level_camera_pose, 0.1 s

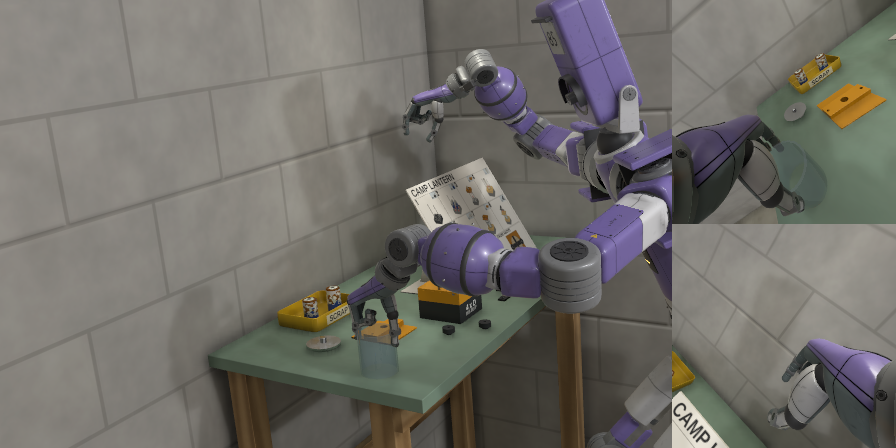R 181 262 1987, -32 94 12, -88 -34 33, 28, tips 16 17 124, 15 77 126, 6 44 74, -10 40 66. L 16 570 1430, -1 100 0, 80 0 -60, 47, tips 15 -5 125, 15 -89 126, 6 -44 68, -10 -41 60. Base. Camera 643, -2 23 97, 99 11 0
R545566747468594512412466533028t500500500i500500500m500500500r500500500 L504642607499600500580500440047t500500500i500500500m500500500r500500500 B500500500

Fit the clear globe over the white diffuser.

L504642607499600500580500440032t501483499i501516500m500500497r500500498
